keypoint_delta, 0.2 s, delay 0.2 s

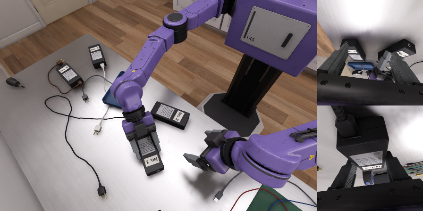R -69 559 186, 23 77 -60, 93 1 37, 60. L 90 492 172, -40 82 41, -72 0 -70, 87. Camera 594, -5 84 54, 100 6 0

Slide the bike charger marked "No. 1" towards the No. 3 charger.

R519489505530499503504500511 L500500500500500500500500500
